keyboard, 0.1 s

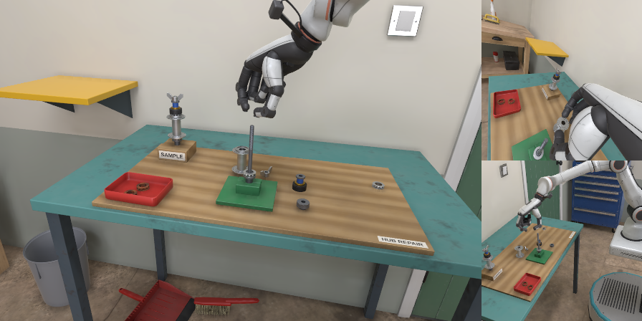R 31 202 706, -23 97 -12, -49 -1 87, 18, tips 24 39 155, 24 94 156, 9 61 105, -14 57 94, -30 55 84. Base. Camera 401, 2 41 91, 100 -4 0

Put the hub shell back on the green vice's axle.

> f13 w18 x1
